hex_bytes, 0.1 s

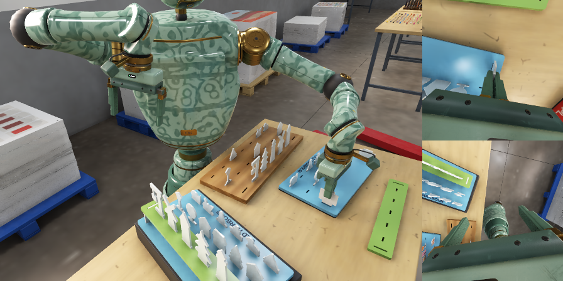R -194 315 653, -16 99 -3, -96 -15 25, 110. L 320 568 638, 0 100 0, -69 0 -72, 3. Base. Camera 627, -2 52 86, 100 3 0

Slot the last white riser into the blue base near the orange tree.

8008008008008008000007FF7FD817800800800FFF800800800
